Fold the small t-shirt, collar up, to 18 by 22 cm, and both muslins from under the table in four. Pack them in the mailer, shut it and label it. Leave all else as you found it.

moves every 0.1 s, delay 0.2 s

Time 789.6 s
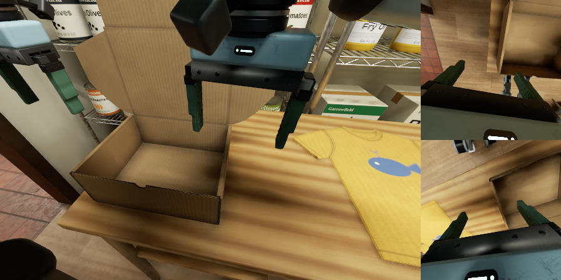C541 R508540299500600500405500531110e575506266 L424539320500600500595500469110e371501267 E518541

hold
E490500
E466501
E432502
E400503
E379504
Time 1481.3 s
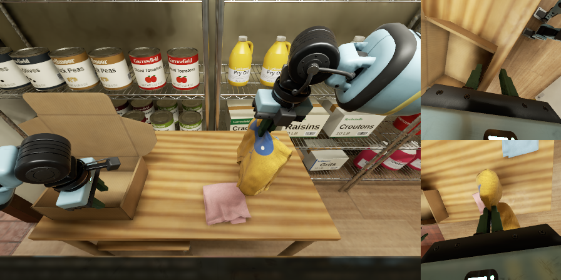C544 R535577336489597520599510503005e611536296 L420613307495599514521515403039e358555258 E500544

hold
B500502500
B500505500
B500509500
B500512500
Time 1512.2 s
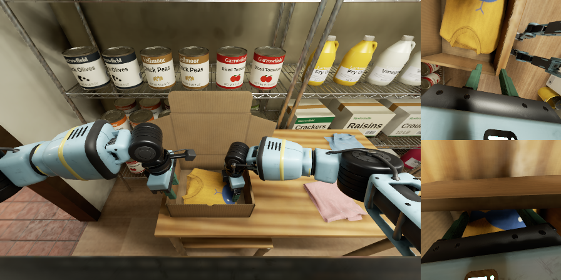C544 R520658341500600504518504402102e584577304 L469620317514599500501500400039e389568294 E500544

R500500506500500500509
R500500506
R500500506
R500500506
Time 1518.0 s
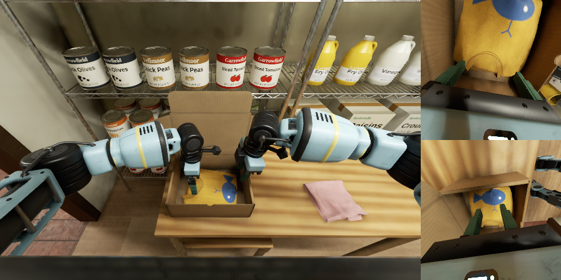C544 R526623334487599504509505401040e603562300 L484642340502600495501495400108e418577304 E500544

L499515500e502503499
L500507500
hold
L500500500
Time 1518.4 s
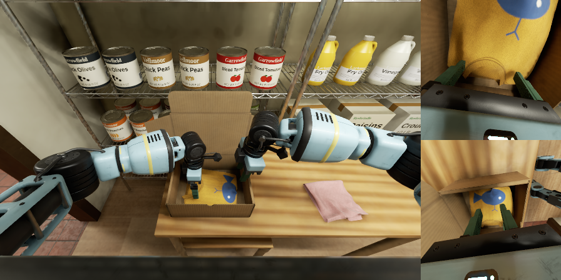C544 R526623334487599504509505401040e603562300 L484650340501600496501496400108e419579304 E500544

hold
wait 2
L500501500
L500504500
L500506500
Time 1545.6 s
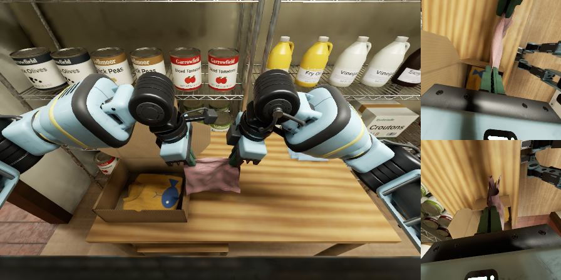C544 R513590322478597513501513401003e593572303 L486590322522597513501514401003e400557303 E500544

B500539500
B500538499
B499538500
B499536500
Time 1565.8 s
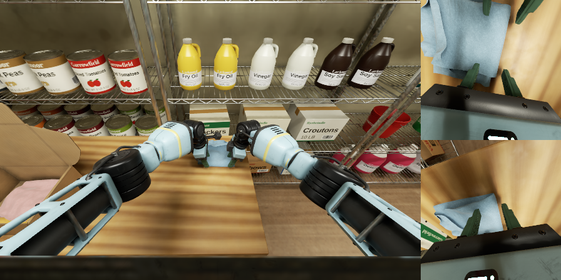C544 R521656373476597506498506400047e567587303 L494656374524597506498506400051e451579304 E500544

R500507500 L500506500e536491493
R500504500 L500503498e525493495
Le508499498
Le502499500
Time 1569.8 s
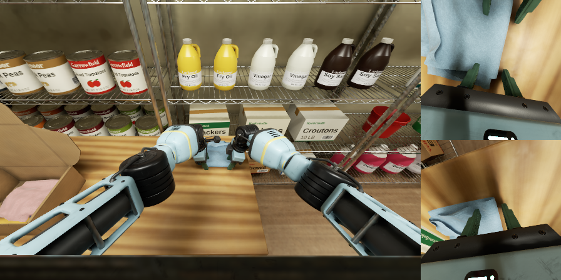C544 R521660374476597506498506400047e565588302 L493660374525597506498507400051e465576301 E500544

L500500499
hold
hold
R500500499
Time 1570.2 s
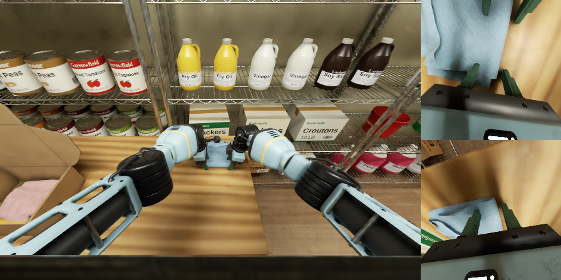C544 R521661373476597506498506400047e565588302 L493660374525597505498506400051e464577302 E500544

hold
hold
hold
R500494499 L500498500
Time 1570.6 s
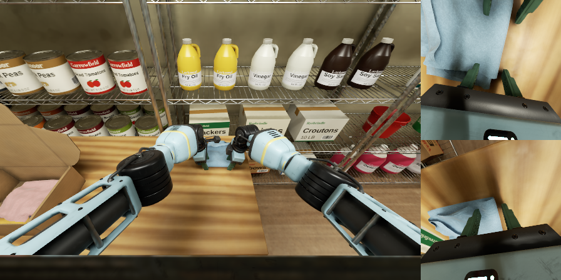C544 R521661373476597506498506400047e566588302 L493660374525597505498506400051e464577302 E500544

R500490498 L500496501
R501492499 L501496501
hold
R499500500
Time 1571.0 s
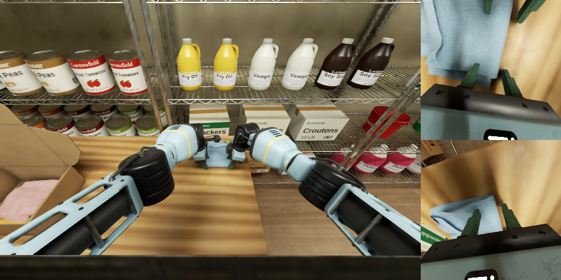C544 R521658373476597506498506400047e568588302 L493659374525597505498506400051e465576302 E500544

hold
hold
hold
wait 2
L501500500
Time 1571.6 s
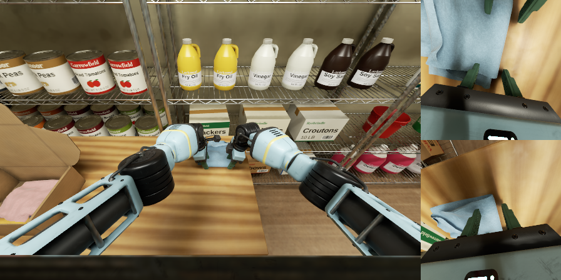C544 R521658373476597506498506400047e568588302 L493659374525597505498506400051e465576302 E500544

L502499500499500500500
L503499499
L502498499e484504504
L503497498499500499500e480505504
L501497497e477506505
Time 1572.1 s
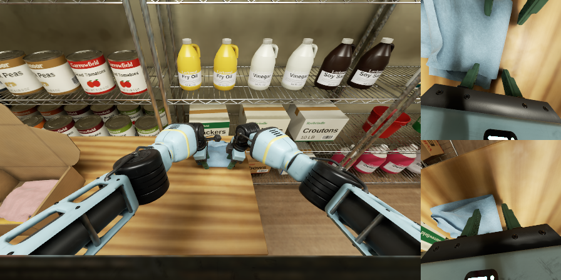C544 R521658373476597506498506400047e568588302 L495658374525597504498505400051e460577303 E500544

L502497495e477506504
L502494495500501500500e476506504
L501493494
L499494492
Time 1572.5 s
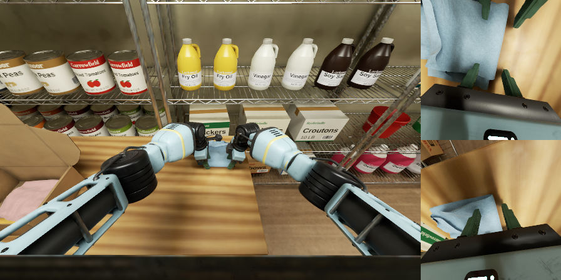C544 R521658373476597506498506400047e568588302 L495657373525597503498504400051e450580304 E500544

L498492491
L498492490500499500500
R500500500 L498493490
L498493491501500500500
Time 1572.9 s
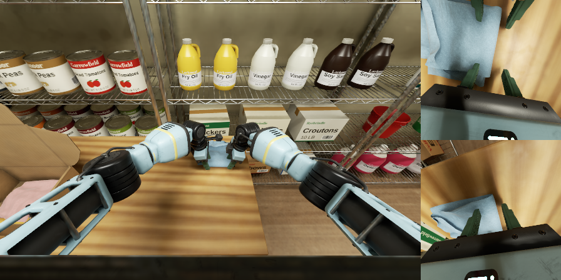C544 R521658373476597506498506400047e568588302 L495653369525597504497504400051e439581305 E500544

L498494491e483505498
L498495492501500500500e487505497
L498497494e491503498
L499497498
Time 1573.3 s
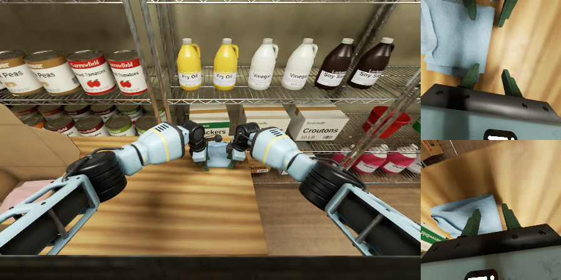C544 R521658373476597506498506400047e568588302 L494650365525597505498506400051e432583304 E500544

L499500499
hold
hold
hold
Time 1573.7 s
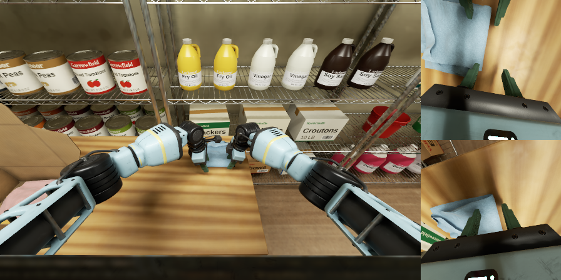C544 R521658373476597506498506400047e568588302 L493650364525597505498506400051e431583304 E500544

R500492491
R500484482
R502481478499500500500
R501482479
R500489487
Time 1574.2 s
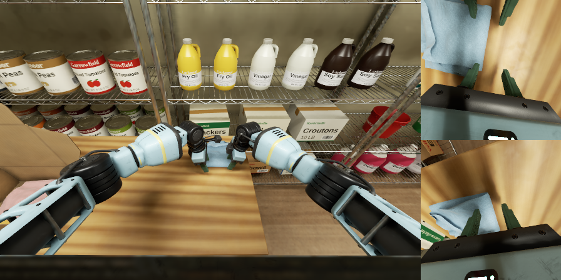C544 R521653368476597506498506400047e577589300 L493650364525597505498506400051e431583304 E500544

R500497495
hold
hold
hold
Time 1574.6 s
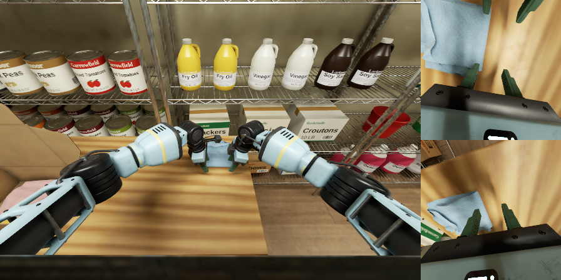C544 R521650363476597505498505400047e581589299 L493650364525597505498506400051e431583304 E500544

hold
R500500500
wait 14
R500498501 L500498501
R500497501e505504503 L500497501e494503504
Re509509505 Le489508508
Re512515507 Le485514510
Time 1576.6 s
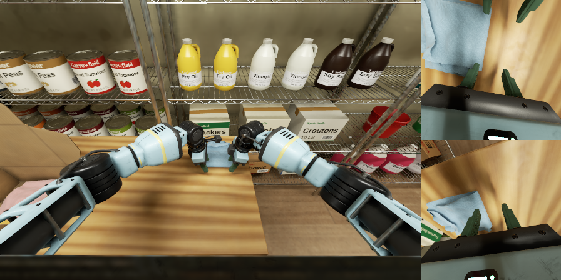C544 R521649363476597505498505400047e581589300 L493649364525597505498506400051e430583305 E500544

R500495502501500500500e513515509 L500496501501500500500e484514512
R500497501e512518509 L500497501e485515512
R500499500e510519509 Le488517512
Re508517509 L500498501e490516511
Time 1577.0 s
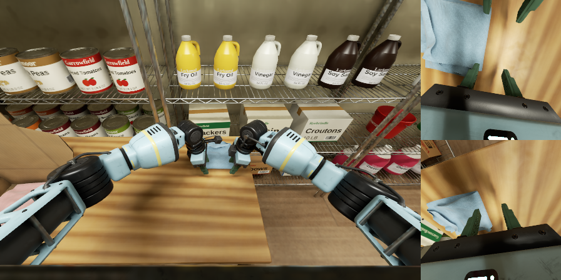C544 R521643355476597505498505400047e586590295 L493643356524597505498506400051e424583301 E500544

R500499500e506515508 L500499500e492514509
Re504512506 L500501500e495511507
R500501500 Le498508504
hold
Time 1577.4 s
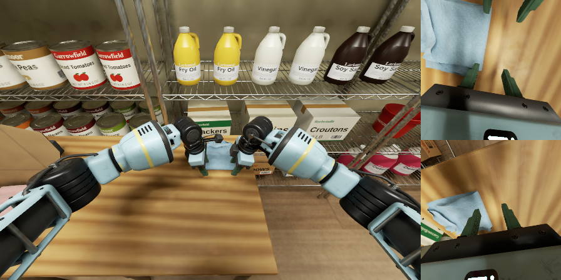C544 R521634348476597506498505400047e589588291 L494634349524597506498506400051e420580298 E500544

hold
hold
L500503499499500500500
hold
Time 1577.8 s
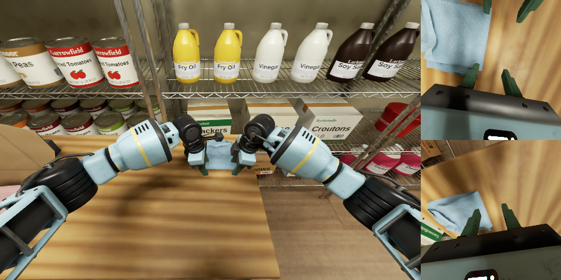C544 R521632347476597506498506400047e589587290 L493632348524597506498507400051e420579297 E500544

L500501500
R500501503 L501500503
R500501508 L501501508
R499502512500499500500 L501502512500499500500
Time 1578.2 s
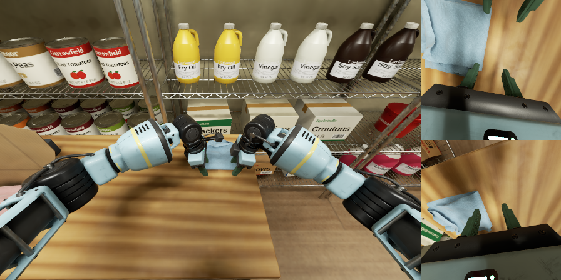C544 R521632347476597506498505400047e589587290 L493632348524597505498506400051e421579297 E500544

R499504515 L501504515
R500506515 L501505514500499500500
R500507513 L501507512
R500509510501499500500 L501509510
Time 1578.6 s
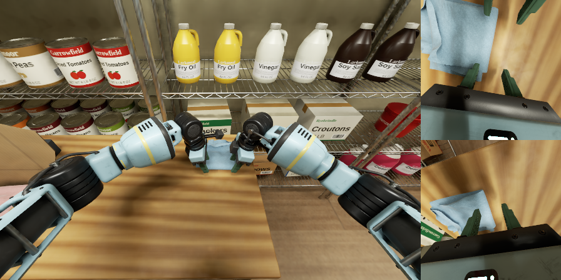C544 R521633352476597505499505400047e585585293 L494633354524597505499506400051e425579298 E500544

R500511508 L500511509
R500511506 L500511506
R500509504 L500509503
R500506501 L500506502
